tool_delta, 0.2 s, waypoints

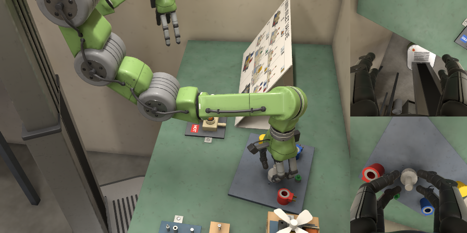R 208 862 662, 0 100 0, -32 0 95, 32, tips 18 -24 146, 18 24 146, -18 23 146, -18 -24 146. L -89 718 1207, 0 100 0, 25 0 -97, 126, tips 18 74 147, 18 -74 147, -18 -74 147, -18 74 147. Base. Camera 908, -6 69 72, 100 9 0

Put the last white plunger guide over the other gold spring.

R500500514500500500500i500500500m500500500r500500500 L500500500500500500500
